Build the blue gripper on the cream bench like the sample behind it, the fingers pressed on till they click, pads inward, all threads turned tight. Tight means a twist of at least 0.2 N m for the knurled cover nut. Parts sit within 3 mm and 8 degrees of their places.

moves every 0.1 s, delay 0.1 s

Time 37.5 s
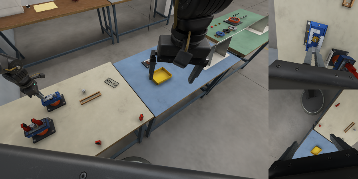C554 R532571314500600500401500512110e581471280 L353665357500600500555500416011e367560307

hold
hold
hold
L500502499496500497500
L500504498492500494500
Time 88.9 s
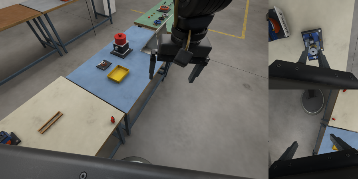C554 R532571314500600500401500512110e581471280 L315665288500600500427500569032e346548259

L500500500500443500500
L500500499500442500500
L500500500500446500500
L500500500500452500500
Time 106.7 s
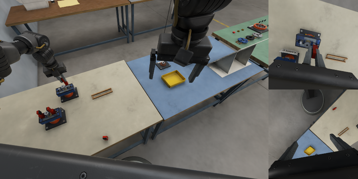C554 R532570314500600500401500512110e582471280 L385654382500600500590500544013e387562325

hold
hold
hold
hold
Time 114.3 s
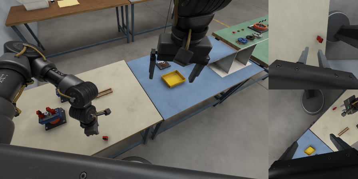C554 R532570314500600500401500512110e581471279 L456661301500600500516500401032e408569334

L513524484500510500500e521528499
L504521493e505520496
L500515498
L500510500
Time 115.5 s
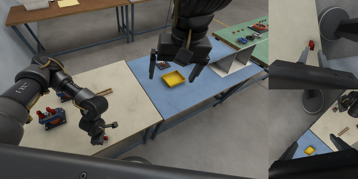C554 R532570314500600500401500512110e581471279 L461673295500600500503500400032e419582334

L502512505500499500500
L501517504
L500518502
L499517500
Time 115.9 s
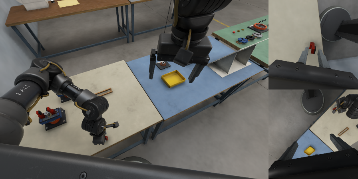C554 R532570314500600500401500512110e581471279 L461678296500600500504500400032e417585332

L500514500
L500508499
hold
hold
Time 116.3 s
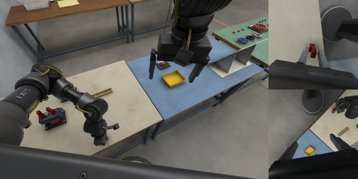C554 R532570314500600500401500512110e581471279 L461683296500600500504500400032e415590330

L500500500500500500468
hold
hold
hold
hold
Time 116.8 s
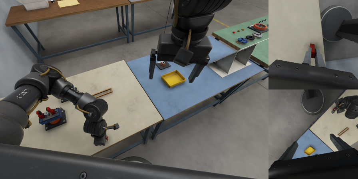C554 R532570314500600500401500512110e581471279 L461683296500600500504500400013e415590330

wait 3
L499487501500499500500
L496474505500497500500
L486470514500490500500
L474474523499483500500
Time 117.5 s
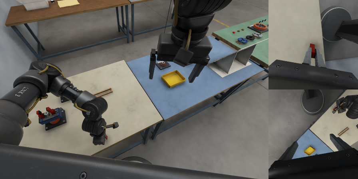C554 R532570314500600500401500512110e581471279 L460678297500600500506500400013e415586332

L464479531499478500500
L460484535500475500500e444469483
L458486538500473500500e448471478
L458485538500473500500e452473475
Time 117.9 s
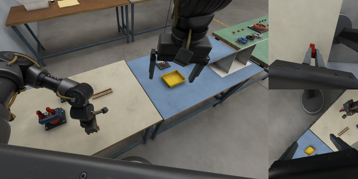C554 R532570314500600500401500512110e582471279 L448668309500600500534500406013e396573328

L458484538500473500500e458475474
L458485538501472500500e464477475
L457486538501472500500e470482476
L457486538500473501500
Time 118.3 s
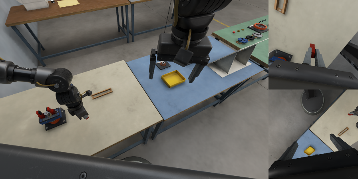C554 R532570314500600500401500512110e581471280 L430662325500600500568499426013e378562318

L457485538500473501500
L458485538500473501500
L459485538500473500500
L458485538501472500500
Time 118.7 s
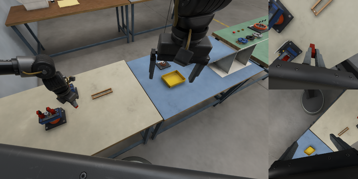C554 R532570314500600500401500512110e582471279 L413656340500600499591500458013e370557310

L458485538501472501500
L458486538500473501500
L458485538500473501500e507492509
L458486539500473501500
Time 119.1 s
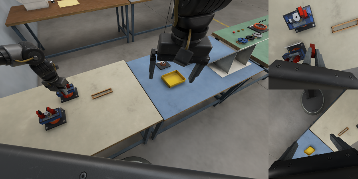C554 R532570314500600500401500512110e582471280 L393650358501600499600499501013e369554310

L460489537501474501500
L463494534501476501500
L472505526501481501500
L482515517500488501500
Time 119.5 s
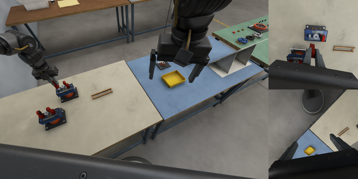C554 R532570314500600500401500512110e581471280 L378646371501600500594500533013e374554315

L491518508500495501500
L498514502
L500510500
L501507499500500500500
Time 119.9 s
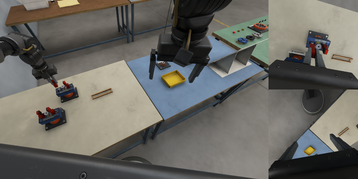C554 R532570314500600500401500512110e581471279 L373652375500600500590500543013e379558319

L500505499
L500503500
hold
hold
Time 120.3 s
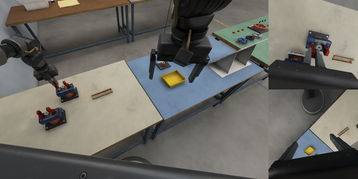C554 R532570314500600500401500512110e581471279 L374655376500600500590500543013e380560320

hold
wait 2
L502502499
L503504499
L502505499
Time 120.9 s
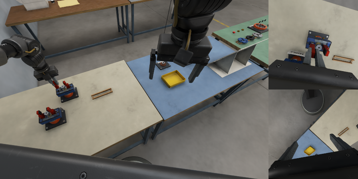C554 R532570314500600500401500512110e581471280 L374655375500600500590500543013e380560320

L501505500
L500506500
L500506500
L500506499
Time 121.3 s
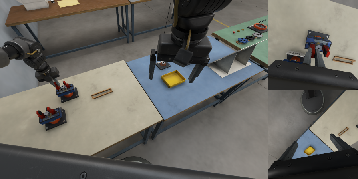C554 R532570314500600500401500512110e581471280 L374658375500600500590500543013e381562320

L500507499
hold
hold
hold
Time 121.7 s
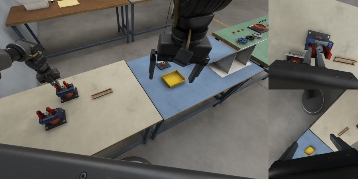C554 R532570314500600500401500512110e581471279 L374660375500600500590500543013e381563320

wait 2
L499502500
L499504500
L499507499
L500508499
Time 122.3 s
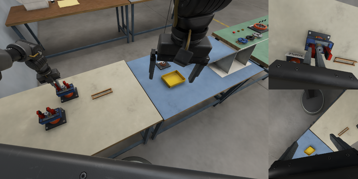C554 R532570314500600500401500512110e581471280 L374661375500600500590500543013e382564321

L500509499
L500511499
L500512499
hold
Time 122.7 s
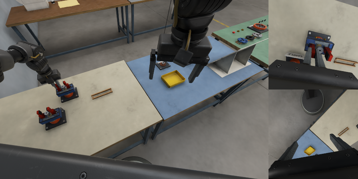C554 R532570314499600500401499512110e581471280 L373662376500600500590500544013e381565322

hold
L500507499
L500504499
L500500499
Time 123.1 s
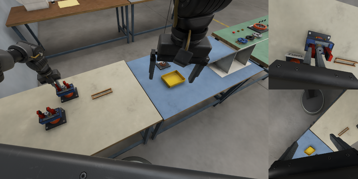C554 R532570314500600500401500512110e581471280 L374661375500600500590500544013e381565321

L500497499
L500496499
hold
hold
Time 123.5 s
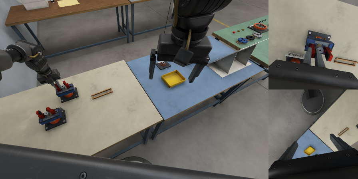C554 R532570314500600500401500512110e582471279 L374661375500600500590500543013e382564320

L500499500
L500501500
L501502499
hold
hold
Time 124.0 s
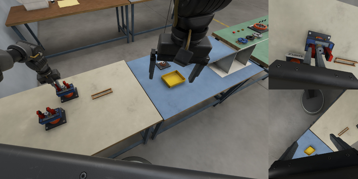C554 R532570314500600500401500512110e581471280 L374661375500600500590500543013e382565321

hold
L500502500499500500510
hold
L500502500500500500500
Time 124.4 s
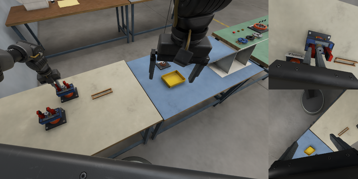C554 R532570314500600500401500512110e581471280 L374662375500600499590500543021e382565321

hold
hold
hold
L500490500
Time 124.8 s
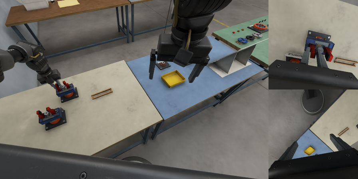C554 R532570314500600500401500512110e581471280 L374662375500600500590500544023e382565321

L500480500
L501473499
L501472497
L505468493
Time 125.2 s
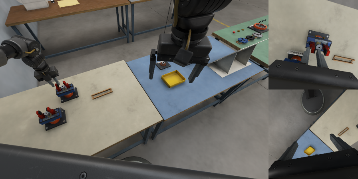C554 R532570314500600500401500512110e581471279 L374652375500600500590500544023e379559319

L509466488
L512465485e483475484
L513466484e484473485
L512473485e489479488
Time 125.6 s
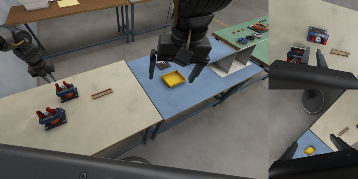C554 R532570314500600500401500512110e582471279 L378640370500600500590500543023e373552314

L509481489e492486491
L505490494e497491496
hold
hold
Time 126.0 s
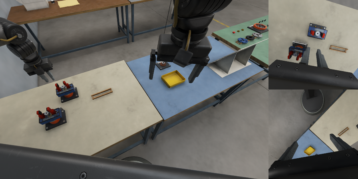C554 R532571314500600500401500512110e581471280 L380633366500600500590500544023e369545310

hold
hold
hold
hold
hold
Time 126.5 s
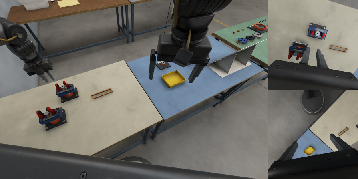C554 R532570314500600500401500512110e581471280 L381633366500600500590500544023e370545310

hold
hold
hold
hold
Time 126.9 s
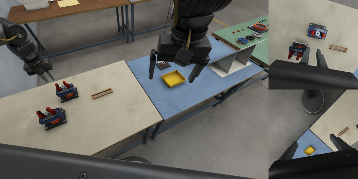C554 R532570314500600500401500512110e581471279 L381633366500600500590500544023e370545310

hold
hold
hold
hold
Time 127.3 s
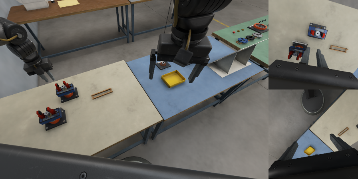C554 R532570314500600500401500512110e581471280 L381633366500600500590500544023e370545310

done
